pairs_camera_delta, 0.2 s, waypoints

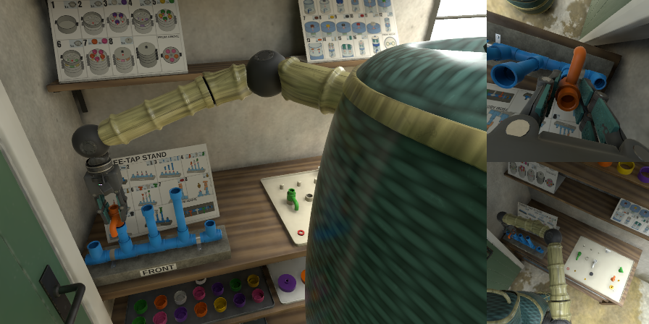R -378 151 798, 4 88 47, -97 14 -18, 33. Base. Camera 722, -4 -87 -48

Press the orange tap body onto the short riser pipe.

position x=+0 y=+12 z=+7 rotation rx=+0.0 ry=-0.1 rz=+0.0 grip=-33 | base forward=+0 left=+0 turn_left=+0.0
